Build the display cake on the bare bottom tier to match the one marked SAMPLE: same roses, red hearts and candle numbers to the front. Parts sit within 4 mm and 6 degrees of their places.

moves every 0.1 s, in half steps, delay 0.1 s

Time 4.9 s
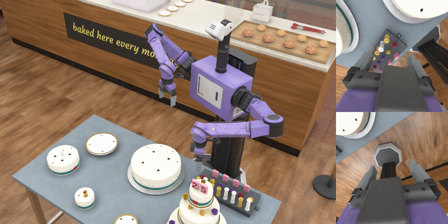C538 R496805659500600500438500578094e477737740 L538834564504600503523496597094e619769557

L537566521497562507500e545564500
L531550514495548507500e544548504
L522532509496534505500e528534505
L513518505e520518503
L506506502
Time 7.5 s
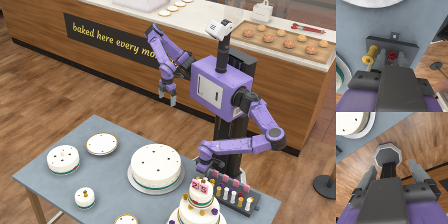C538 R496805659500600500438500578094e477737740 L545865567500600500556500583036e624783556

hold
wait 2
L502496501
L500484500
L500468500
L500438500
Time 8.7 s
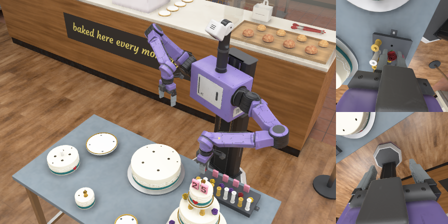C538 R497805659500600500438500578094e477737740 L543847568500600500556500583025e624779557

L404460553
L393462561e380468494
L389466564e376470504
L387470566e375474514
L387480566e375478523
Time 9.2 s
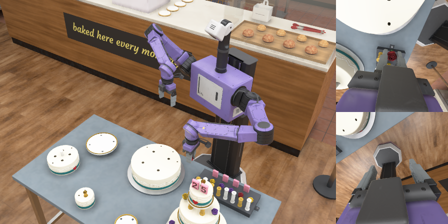C538 R496805659500600500438500578094e477737740 L525840578501600500556499583025e604773555

L382486566e374484533
L382492568e377492540
L382494568e380498550
L382494568e385502559
L382494566e388504568
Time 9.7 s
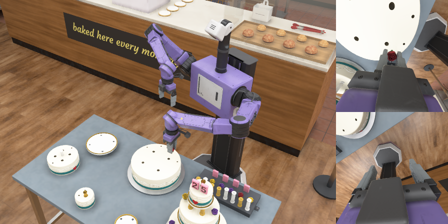C538 R496805659500600500438500578094e477737740 L500836592501600500556499583025e577769563

L384494567e394510575
L387496564e400516581
L401498556
L418500546
L446510528
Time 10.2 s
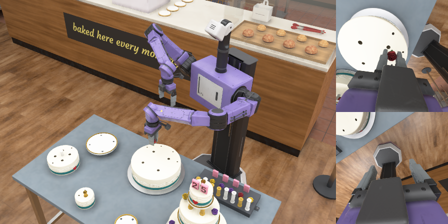C538 R496805659500600500438500578094e477737740 L475835606501600500556499583025e554771579

L471516514
L489516502
hold
hold
hold
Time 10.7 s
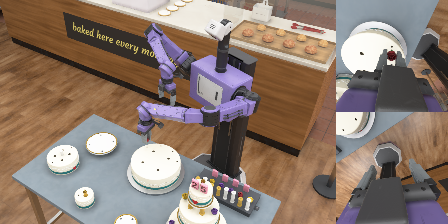C538 R496805659500600500438500578094e477737740 L468838610500600500556500583025e548773586

hold
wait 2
L502510501500498500500
L501520503
L501530503
L499530502
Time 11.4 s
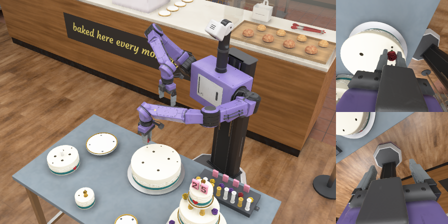C538 R496805659500600500438500578094e477737740 L468839610500600500556500583025e548774586

L500530500
L500530500e498520499
L500530500e498522499
L500528500
L500518500
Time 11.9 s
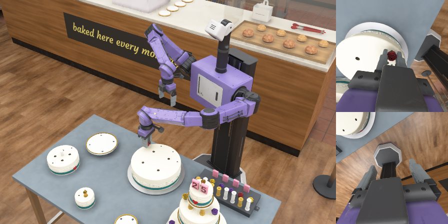C538 R496805659500600500438500578094e477737740 L468846610500600500556500583025e547778586

hold
hold
hold
hold
L500500500500500500510
hold
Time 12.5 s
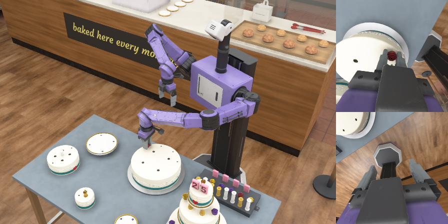C538 R496805659500600500438500578094e477737740 L468848610500600500556500583025e547779586

hold
hold
L500492500
L500480500
L503460499
L505444498
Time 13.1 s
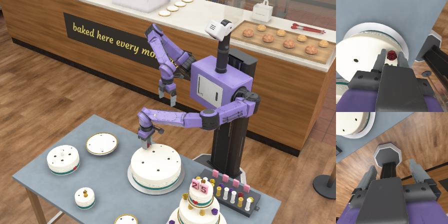C538 R496805659500600500438500578094e477737740 L468846610500600500556500583035e548777586

L519442490
L539458477e532478461
L565480461
L589496447
L606502438
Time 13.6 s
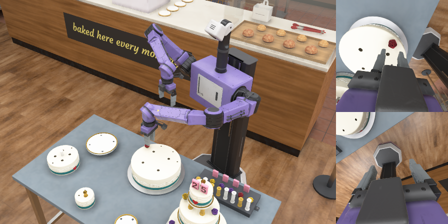C538 R496805660500600500438500578094e477737740 L474837607500600500556500583035e553772580

L613504434e604490420
L616506433e610498427
L618508432e615502435
L618508432e618504445
L618506432e621506454
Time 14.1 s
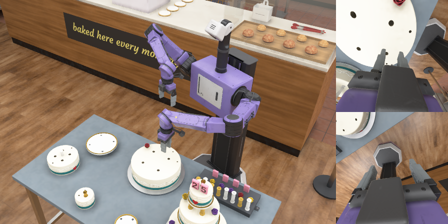C538 R496805659500600500438500578094e477737740 L500838592499600500556501583035e580770561

L616506433e623508464
L616506433e629514473
L617508431e631518482
L618506432e631522493
L618506432e632522504
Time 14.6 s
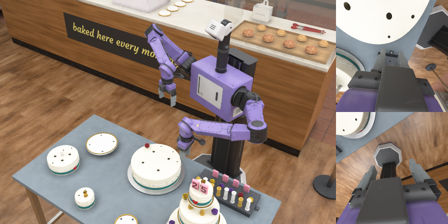C538 R496805659500600500438500578094e477737740 L524840578499600500556500583035e608773555

L618506432e630530514
L613506434
L608506437
L591506447
L570506458
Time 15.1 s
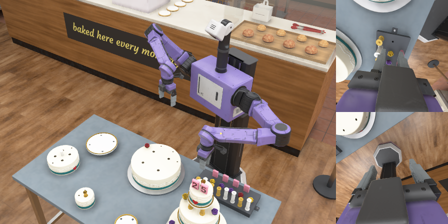C538 R497805659500600500438500578094e477737740 L549841564499600500556500583035e634780560

L544504474
hold
hold
hold
hold
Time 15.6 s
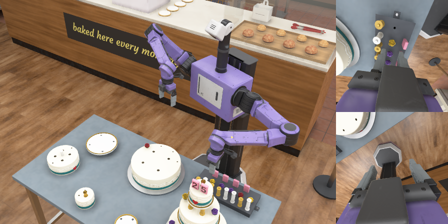C538 R496805659500600500438500578094e477737740 L556841560500600500556500583035e640781562

L500514500
L500530500
L500558500
L501580498
L503594499500502500500
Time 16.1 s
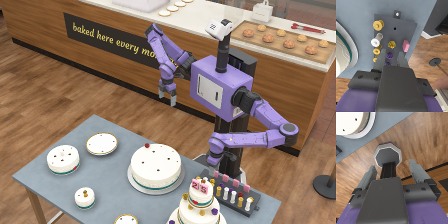C538 R496805659500600500438500578094e477737740 L556847560500600500556499583035e639782562

L500594500
L500576500
L500556500
L500532500
hold
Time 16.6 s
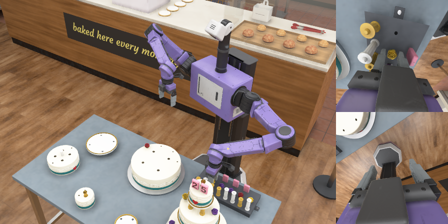C538 R496805659500600500438500578094e477737740 L556864559501600501556499583035e636784561

hold
L499500502500500500464
hold
hold
L500498500
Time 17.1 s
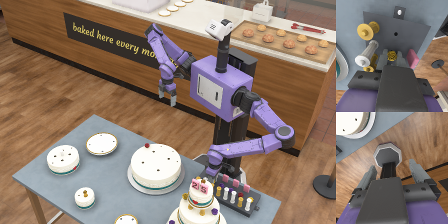C538 R496805659500600500438500578094e477737740 L556865560501600500556499583025e635784560

L500496500
L500484500
L500466500
L500434500
L500408500
L499396502
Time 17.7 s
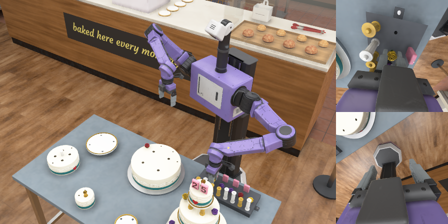C538 R496805659500600500438500578094e477737740 L556858559500600500556500583025e638783562

L493404506
L475428520
L454454536e454484480
L426474557
L408484572
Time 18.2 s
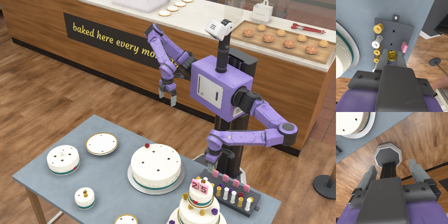C538 R497805659500600500438500578094e477737740 L551842563501600500556500583025e633779559

L395488582
L392488585e372468481
L391488587e366472491
L391488587e369474501
L391488587e366476513
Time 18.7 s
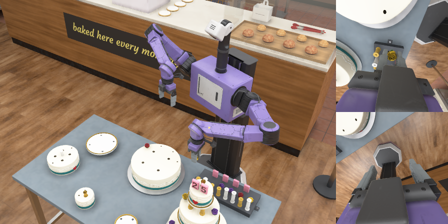C538 R496805659500600500438500578094e477737740 L529839580501600500556499583025e605772555

L391490587e371478523
L391490587e374482533
L391490587e376482544
L392488585e382490551
L395488582e387494559
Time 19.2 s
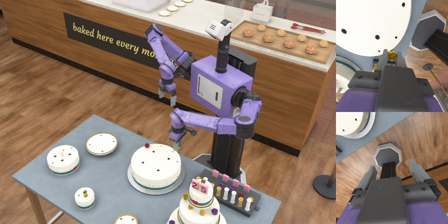C538 R496805659500600500438500578094e477737740 L506837599501600500556499583025e577768563

L405490573e405498558
L423494560e424500552
L451506539e453506533
L473514520499498502500e474510518
L489514506
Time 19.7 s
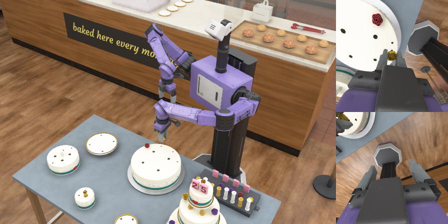C538 R496805660500600500438500578094e477737740 L489836612501600500556499583025e561768573

L496508500
hold
hold
hold
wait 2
L501510498
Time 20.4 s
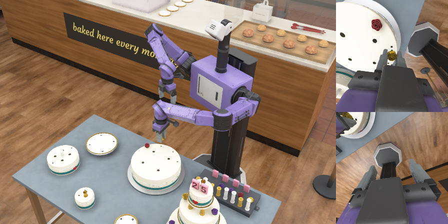C538 R496805659500600500438500578094e477737740 L488837613501600500556500583025e561769573

L501522498
L501530498502500501500
L501532498
L501532498
L500532500
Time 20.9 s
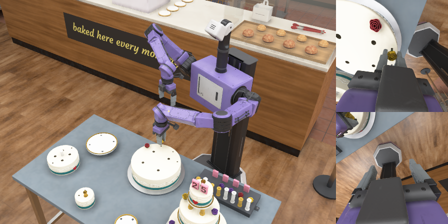C538 R496805659500600500438500578094e477737740 L488842612500600500556499583025e560771573

L500532500
L499528502
L500520500e498514499
Le498512499
hold
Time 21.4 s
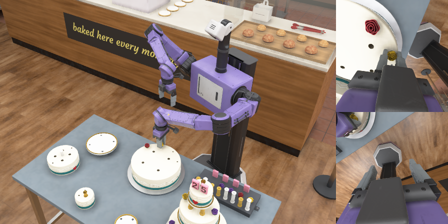C538 R496805659500600500438500578094e477737740 L488848612500600500556500583025e560774573

hold
hold
L500500500500500500510
hold
hold
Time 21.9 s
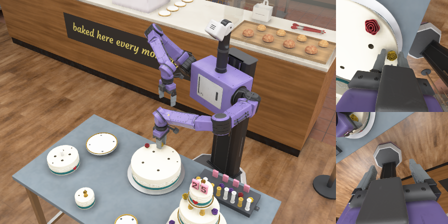C538 R496805659500600500438500578094e477737740 L488848612500600500556500583035e560775573

hold
L502498501
L502486501
L500470500
L503448497
L509438493
L527448480e533472481
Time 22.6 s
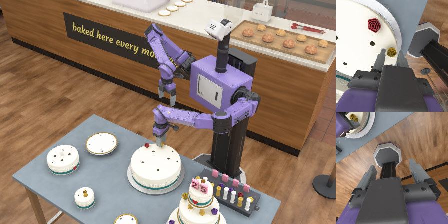C538 R496805659500600500438500578094e477737740 L489841612500600500556500583035e561770572

L549470463e552486464
L573490445e575498450
L592500428e597500443
L606504421e612506443
L610506420e621510448
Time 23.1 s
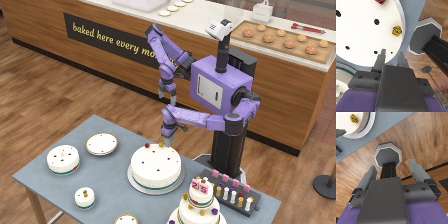C538 R496805659500600500438500578094e477737740 L501837602499600500556500583035e573768565

L610506420e625510458
L609506418e628514468
L609506418e635518477
L609506418e634526487
L611508418
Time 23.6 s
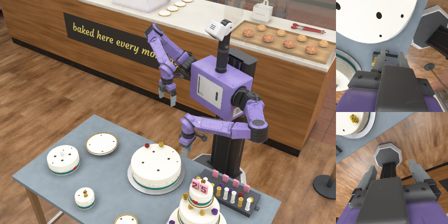C538 R496805659500600500438500578094e477737740 L525838585499600501556500583035e600771556

L611506418
L611506418
L609506418498500499500
L609508418
L609506418
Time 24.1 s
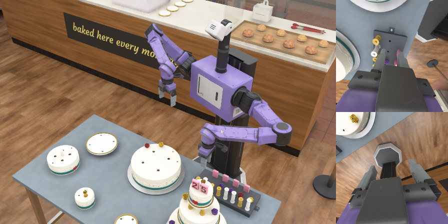C538 R496805659500600500438500578094e477737740 L550840566499600500556500583035e635779560

L611506418
L611506418
L609506418
L609506418
L606506421
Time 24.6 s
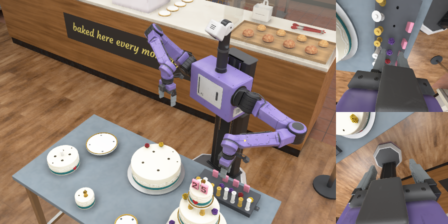C538 R497805659500600500438500578094e477737740 L573841548499600501556500583035e654788572

L597506426e545518545
L578506442
L554504459
L530502477
hold
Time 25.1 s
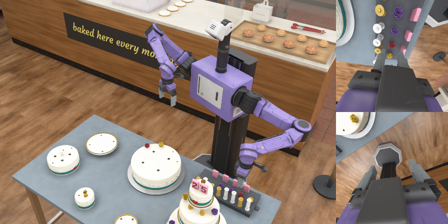C538 R497805659500600500438500578094e477737740 L588842537499600501556500583035e661791579

hold
hold
L500514500
L500530500
L500558500
L502580501
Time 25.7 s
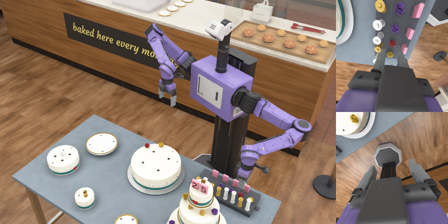C538 R496805659500600500438500578094e477737740 L589845537500600500556500583035e661791580

L502592501498502499500
L502592501
L500574500
L500554500
L500530500
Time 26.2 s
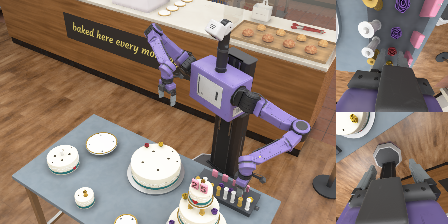C538 R496805659500600500438500578094e477737740 L589862537500600500557500582035e660791578

L500514500
hold
L500500500500500500464
hold
hold
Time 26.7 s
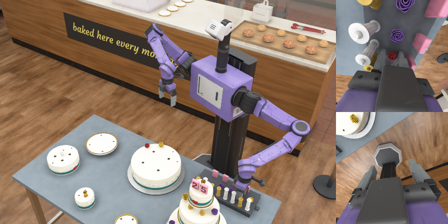C538 R496805659500600500438500578094e477737740 L590865537500600500557500582026e660791578

hold
L500498500
L499486502
L499468502
L500436500
L500410500
L497398501
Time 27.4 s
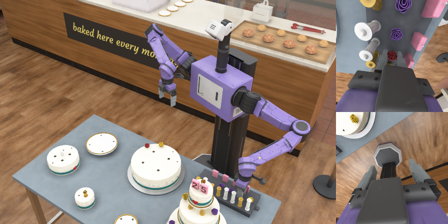C538 R496805659500600500438500578094e477737740 L590859537500600499557500583026e661792580

L493402506
L478426517
L457452533
L430476552
L411486569
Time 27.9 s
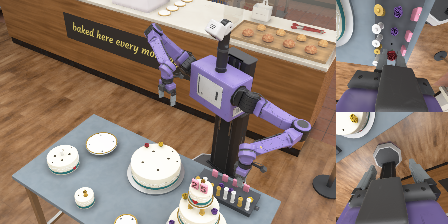C538 R497805659500600500438500578094e477737740 L585842540500600499556500583026e659789577

L399490579
L394490581
L393490583
L393490583
L393490583
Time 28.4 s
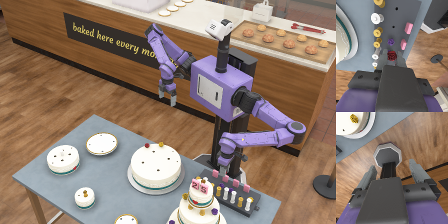C538 R497805659500600500438500578094e477737740 L563840556501600499557500582026e644783565

L393490583
L393490583
L391490582e376464467
L391490582
L390492584
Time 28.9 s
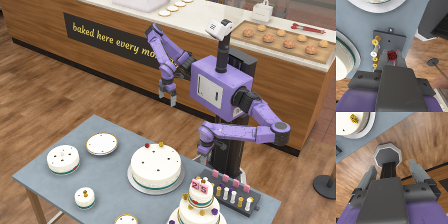C538 R496805659500600500438500578094e477737740 L540838574501600499557500582026e619774556

L393490583
L391490582e368474509
L393490583e370478520
L394490579e376488527
L407492569
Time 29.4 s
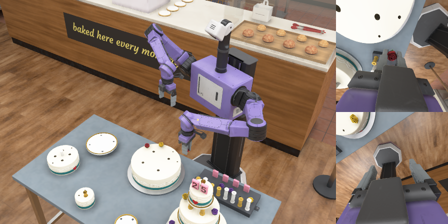C538 R496805659500600500438500578094e477737740 L520836590501600499556500583026e595769557

L425494557
L451506539501498503500
L473514520
L489514506
hold
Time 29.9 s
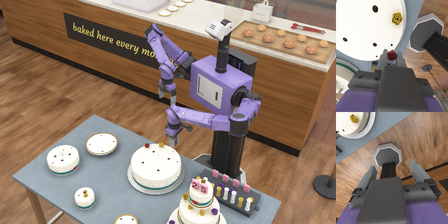C538 R496805659500600500438500578094e477737740 L505837601501600499556500583026e577767563

hold
hold
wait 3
L499510497
L500522496
L500530496
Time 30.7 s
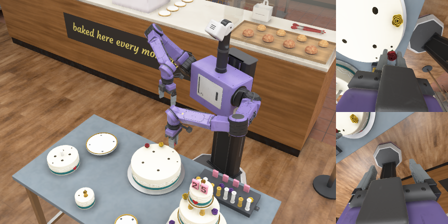C538 R496805659500600500438500578094e477737740 L505837601500600500556500583026e577768563

L499532497
L500532500e497522497
L500532500
L500530500
L500528500
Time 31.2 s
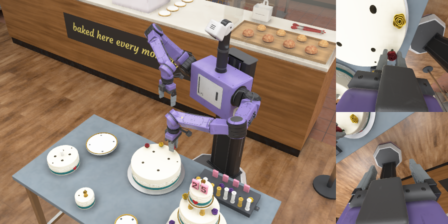C538 R496805659500600500438500578094e477737740 L504845601500600500556500583026e576772562

L500520500
hold
hold
hold
L502500501502500501510
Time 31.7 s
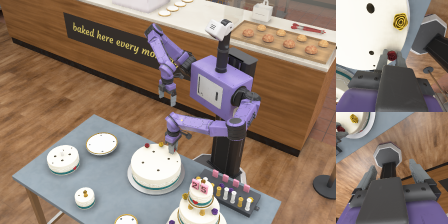C538 R496805659500600500438500578094e477737740 L504848601500600500556500583026e576773562

L500500500502500501509
hold
hold
L499496502
L499486502
L502470501
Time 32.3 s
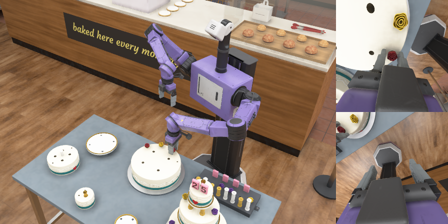C538 R496805659500600500438500578094e477737740 L504848601500600500556500583035e576773562

L503450497498500499503
L510440491e519476496
L528450479e537482488
L549472463
L574494441
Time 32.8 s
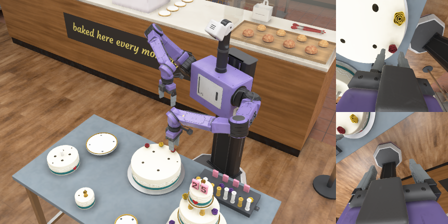C538 R496805660500600500438500578094e477737740 L507838599500600500556501583038e582769560

L592504428e608514469
L602508419
L607510417
L608510415
L608512415e634534503
